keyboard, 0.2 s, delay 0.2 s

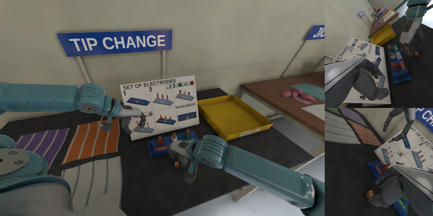R 64 490 250, 0 100 0, -59 0 81, 37, tips 15 21 125, 21 73 126, 4 73 126. L -116 385 336, 0 100 0, -76 0 -65, 40, tips 15 -20 124, 21 -74 125, 4 -74 125. Base. Head 31 39. Camera 543, 0 63 78, 100 0 0

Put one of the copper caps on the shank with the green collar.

R> d1 f4 x1
